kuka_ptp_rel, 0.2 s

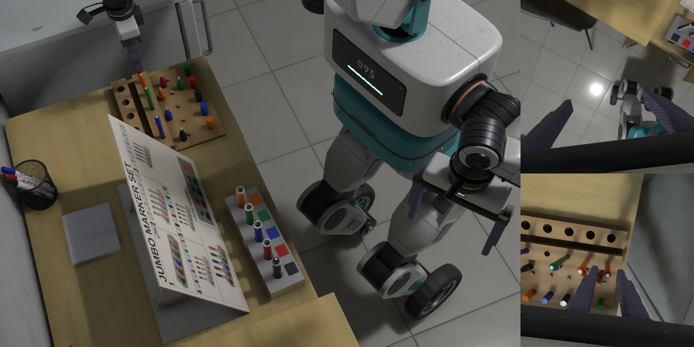R joints 94 85 -91 89 -90 93 -159, 397 -548 115, 0 0 -100, -29 -96 0, 34. L joints 160 79 -115 128 -51 115 -105, 249 330 306, 0 0 -100, 33 -94 0, 128. Torso joints 278. Base. Camera 820 625 1398, -30 -46 -84, -79 61 -6

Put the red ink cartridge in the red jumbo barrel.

R: PTP_REL {A1 -0.24, A2 -0.08, A3 -0.13, A4 -0.14, A5 -0.01, A6 -0.37, A7 -0.05}
